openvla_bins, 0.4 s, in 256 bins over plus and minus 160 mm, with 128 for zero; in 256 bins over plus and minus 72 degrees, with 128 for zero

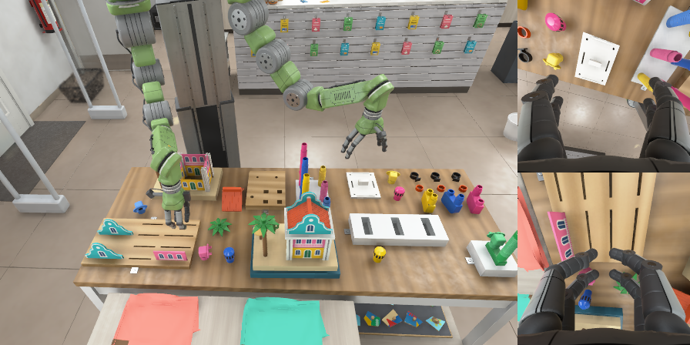R -271 171 1130, 2 81 59, 8 -59 80, 16, tips 18 -16 147, 18 16 146, -18 16 146, -18 -16 147. L 396 -87 1234, 4 73 68, -97 19 -15, 126, tips 18 74 147, 18 -74 147, -18 -74 147, -18 74 147. Base. Camera 986, -4 -73 -68

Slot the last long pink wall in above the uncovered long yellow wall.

125 126 129 128 128 128 33 128 128 128 128 128 128 128 128 128 128 128 128 125 125 128 128 128 128 255 128 128 128 128 128 128 128 128 128 128 128 128 138 137 124
